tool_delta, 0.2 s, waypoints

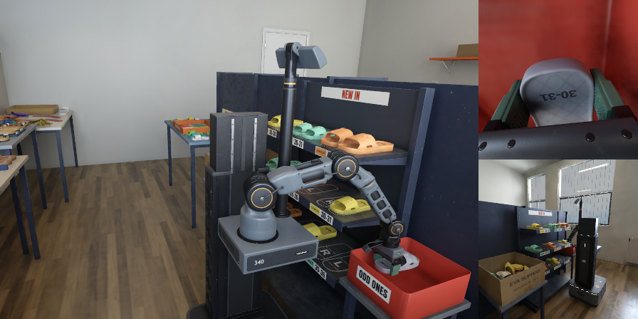R 619 749 1096, 3 100 0, -39 1 92, 73. Base. Camera 1375, 1 27 96, 100 -3 0

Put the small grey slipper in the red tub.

R500499516499500500490 B500500500
